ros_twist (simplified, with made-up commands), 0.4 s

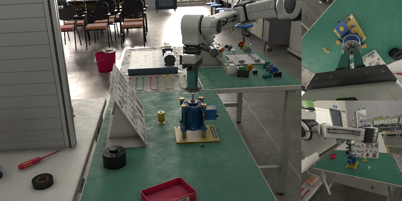R 676 -125 952, 1 -1 -100, 44 90 0, 17. Base. Camera 839 1113 1369, 0 -93 -36, -100 2 -5

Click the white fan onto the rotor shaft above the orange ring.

twist: {linear: {x: -0.001, y: 0.000, z: -0.017}, angular: {x: 0.01, y: 0.00, z: 0.00}}
gripper: {position: 0.000}
cmd_vel: {linear: {x: 0.000, y: 0.000}, angular: {z: 0.000}}
